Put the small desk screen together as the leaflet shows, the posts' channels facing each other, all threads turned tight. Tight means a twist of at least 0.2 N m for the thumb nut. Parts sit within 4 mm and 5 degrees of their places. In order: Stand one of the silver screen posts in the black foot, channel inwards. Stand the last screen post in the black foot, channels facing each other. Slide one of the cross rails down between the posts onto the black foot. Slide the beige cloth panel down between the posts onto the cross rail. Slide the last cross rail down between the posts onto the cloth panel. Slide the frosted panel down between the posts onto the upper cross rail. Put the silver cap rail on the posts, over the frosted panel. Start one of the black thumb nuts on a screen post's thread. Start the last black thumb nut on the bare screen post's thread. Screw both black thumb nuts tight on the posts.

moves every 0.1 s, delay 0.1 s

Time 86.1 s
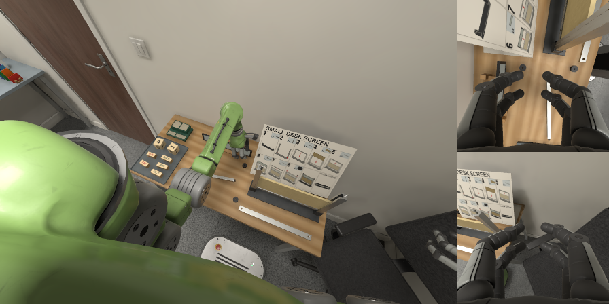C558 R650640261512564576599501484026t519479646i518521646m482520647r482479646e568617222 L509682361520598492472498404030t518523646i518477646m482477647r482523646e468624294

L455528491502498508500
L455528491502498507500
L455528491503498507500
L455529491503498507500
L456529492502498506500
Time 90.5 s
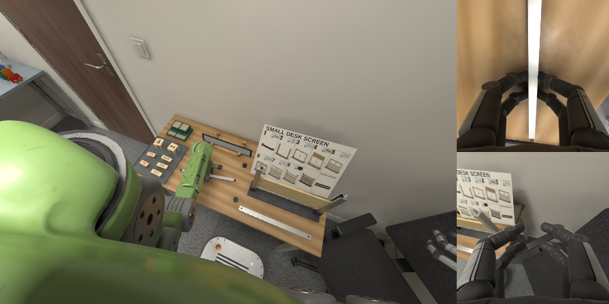C558 R651640262512564576599501484026t519479646i518521646m482520647r482479646e568617222 L468725354500600500478500402009t518513645i518487645m482487645r482513645e458637282

hold
hold
L504488500
L510476500
L522469502
L534467503500501499500
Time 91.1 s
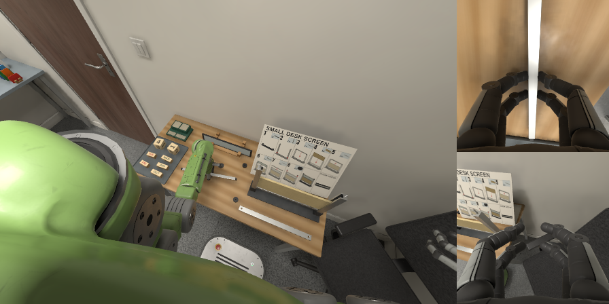C558 R651640262512564576599501484026t519479646i518521646m482520647r482479646e569617222 L473717355500600501478500402009t518513645i518487645m482487645r482513645e459636281

L540466505500502499500
L542468505499502500500
L544469505499502500500
L544469504
L544469504500502499500
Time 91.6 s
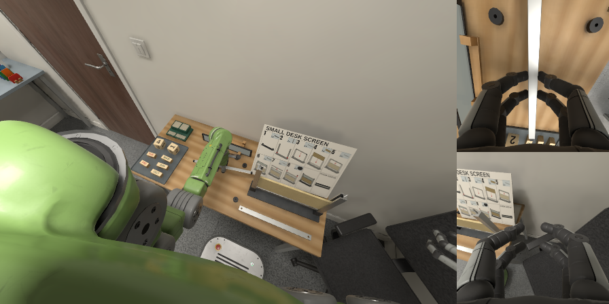C558 R651640262512564576599501484026t519479646i518521646m482520647r482479646e568617222 L494701357499600500475500403009t518513645i518487645m482487645r482513645e465630286

L544469505500502499500
L543469505500502499500
L544469504500502499500
L544469505500502500500
L544469505499502500500
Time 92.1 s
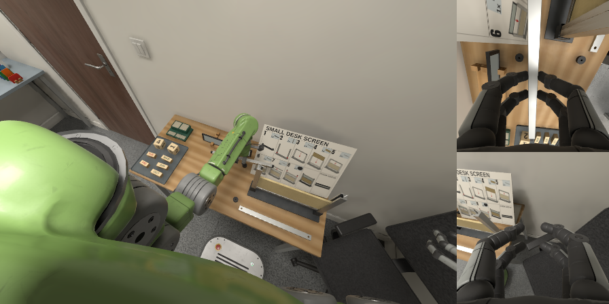C558 R650640262512564576599501484026t519479646i518521646m482520647r482479646e568617222 L519684359500600501472501404009t518513645i518487645m482487645r482513645e477621296

L543469504500502499500
L543469502500502499500
L543469498500503499500
L542469493
L540471484500502500500
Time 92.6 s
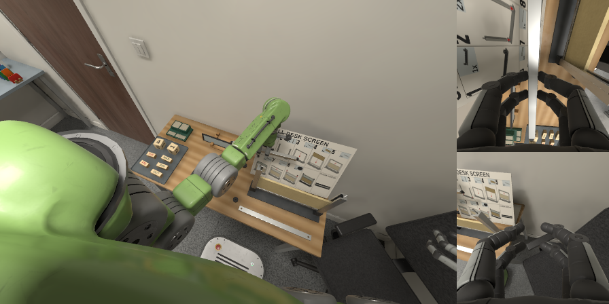C559 R650640261512564576599501484026t519479646i518521646m482520647r482479646e568617222 L543668359500600500468500405009t518513645i518487645m482487645r482513645e492608303

L537473475500502500500
L532476466500502499500
L526481458500502499500
L520485452500502500500
L515488451
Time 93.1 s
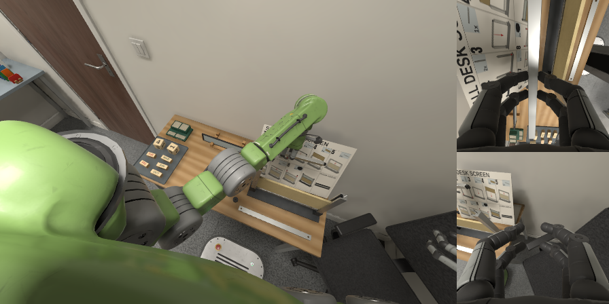C558 R650640261512564576599501484026t519479646i518521646m482520647r482479646e568617222 L562655339500600501464501407009t518513645i518487645m482487645r482513645e499602295

L513491451499501500500
L512494455499501500500
L509498465499501500500
L506502477
L502502488
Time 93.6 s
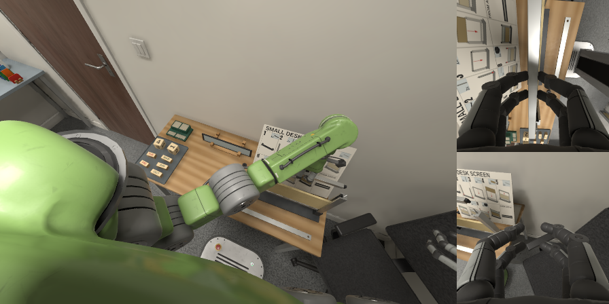C558 R650640262512564576599501484026t519479646i518521646m482520647r482479646e568617222 L568653320500600501462500407009t518513645i518487645m482487645r482513645e499601286

Le501512499
Le501511500
hold
hold
hold
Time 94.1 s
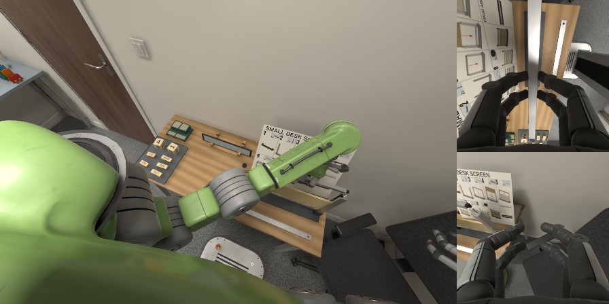C558 R650640262512564576599501484026t519479646i518521646m482520647r482479646e568617222 L568653318500600500462500407009t518513645i518487645m482487645r482513645e499603285

hold
hold
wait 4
L497501499500501503500
L496502498501502506500
L498504499501502505500
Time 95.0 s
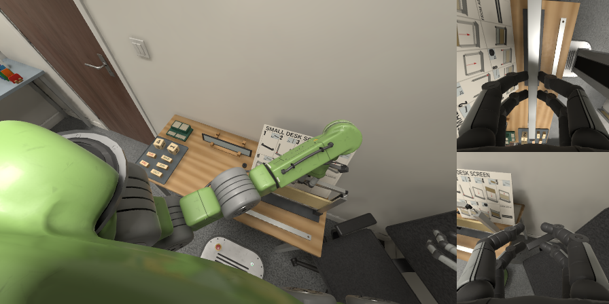C558 R650640262512564576599501484026t519479646i518521646m482520647r482479646e568617222 L568654318495600501461499408009t518513645i518487645m482487645r482513645e501602286

L499506499501501503500
L498506499501500502500
L499505499501499502500
L501504499
L502504498500500499500
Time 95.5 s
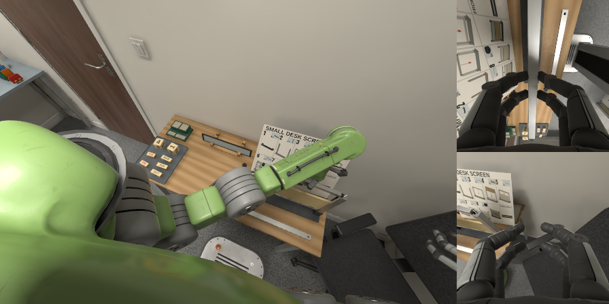C558 R650640262512564576599501484026t519479646i518521646m482520647r482479646e568617222 L568657317491600502461498408009t518513645i518487645m482487645r482513645e503602286

L501507498499501497500
L499510499499500496500
L497509500499500496500
L497508500498500496500
L497510500498500496500
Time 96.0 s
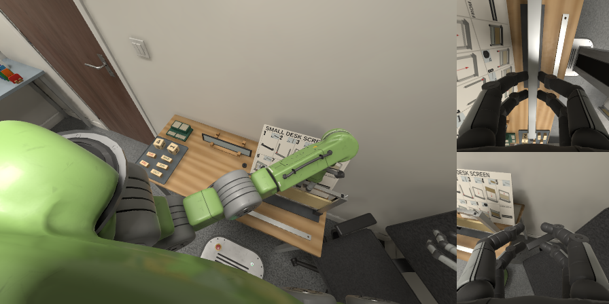C558 R650640262512564576599501484026t519479646i518521646m482520647r482479646e568617222 L569662317497600499460498408009t518513645i518487645m482487645r482513645e500606286

L496513501499500497500
L497519500
L498525500500500499500
L499527500m500531483
L498526500
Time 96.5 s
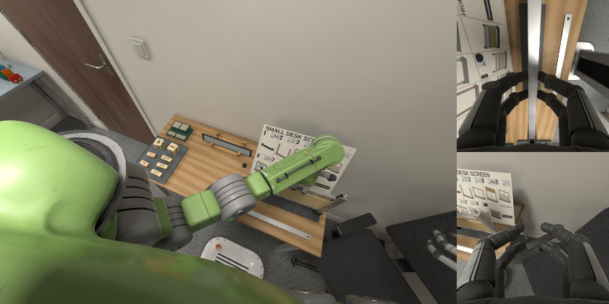C558 R650640262512564576599501484026t519479646i518521646m482520647r482479646e568617222 L568676318499600498460498408009t518513645i518487645m482487645r482513645e499612285

L498518499
L499509499
L499503500
L498502499
L498501499
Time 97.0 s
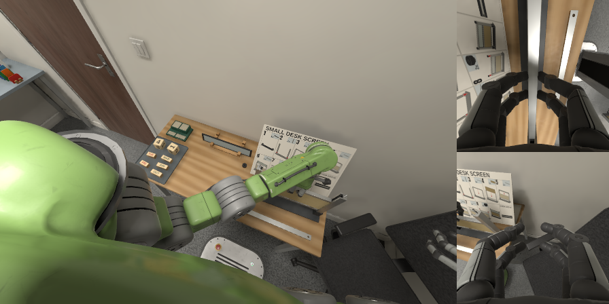C558 R650640262512564576599501484026t519479646i518521646m482520647r482479646e568617222 L568680318500600498460498408009t518513645i518487645m482487645r482513645e498614285

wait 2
Lt500488495i500517493m500517493r500483493
Lt500500501i500501500m500501500r500499500
Lt500501500i500499500m500499500r500501500
Lt500501500i500499500m500499500r500501500
Lt500502499i500499499m500499499r500501499
L499498500i500498500m500498500r500502500
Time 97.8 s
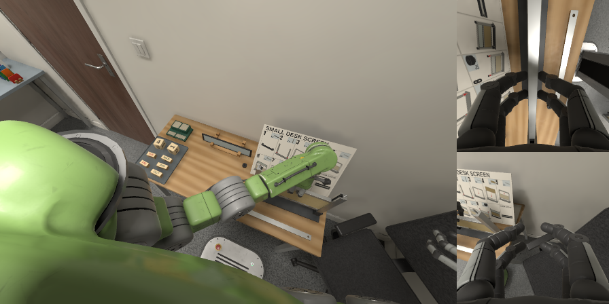C558 R650640262512564576599501484026t519479646i518521646m482520647r482479646e568617222 L568680318500600498460498408014t518515646i518485645m482485646r482515645e498615285

L498487502t500508500i500493500m500492500r500507500
Re501499500 L496476506500500498500t500507501i500492501m500492501r500508501e498497503
L490471519498500494500t500506501i500494501e489498508
L483472533495500489500e483498515
L479476543494500485500e479499519
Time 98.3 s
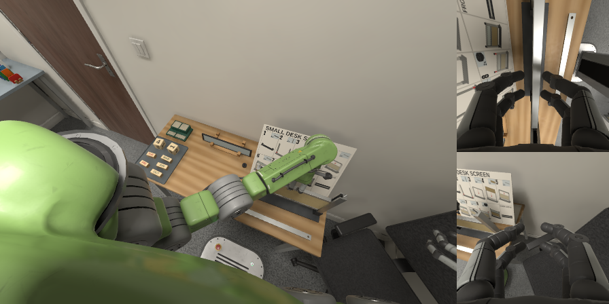C558 R650640262512564576599501484026t519479646i518521646m482520647r482479646e567616222 L566671324506600496460499408029t518523646i518477646m482477646r482523646e493614289

L477482547493501484500i500499501e479501521
L474487546493501483500e479503522
Re501500500 L470492544493500482500t500498500i500502500m500502500r500499500e477505521
L463502537493500483500i500504499m500503500r500497500
L456512527494500483500t500491497i500515495m500514496r500486496
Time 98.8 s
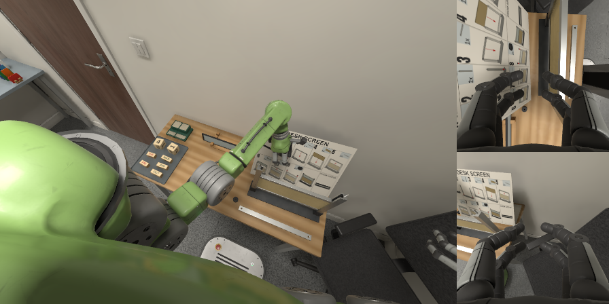C558 R650640261512564576599501484026t519479646i518521646m482520647r482479646e568616222 L553663348537591482459499409029t518522646i518477647m482478646r482523646e481615299

L453522515495500484500t500498500i500502500m500502500r500497500
L453529505495500485500t500494499i500508498m500508498r500493498
L455532498495500487500t500503502i500495502m500495502r500505502
L456534494495500489500i500496502
L457535492496500491500r500504502
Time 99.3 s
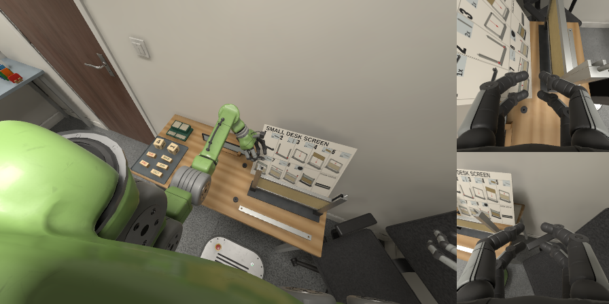C558 R651640261512564576599501484026t519479646i518521646m482520647r482479646e568616222 L530676353560575473459501409017t518518646i518484645m482484645r482517645e466625297

L458535490497500493500
L459534490498500495500i500499500
L461532491499500497500
L468526493
L475519494500500500500
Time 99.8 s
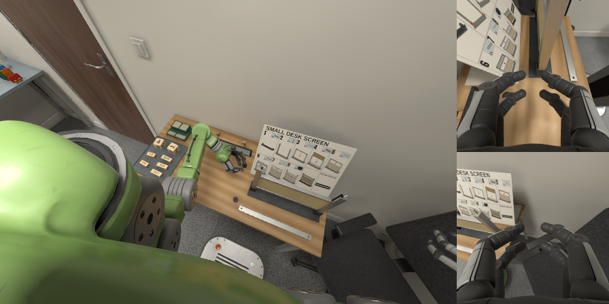C558 R651640262512564576599501484026t519479646i518521646m482520647r482479646e568616222 L508694349568567470459501409024t518520647i518480647m482480646r482520647e458630294

L486510497
L496503499
hold
hold
hold
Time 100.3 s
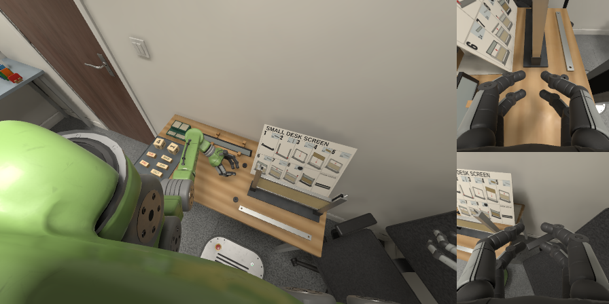C558 R651640262512564576599501484026t519479646i518521646m482520647r482479646e568616222 L503699348568567470459501409024t518520647i518480647m482480646r482520647e457631294

B505504500
B515512500
B526521499
B535529499
B542534500
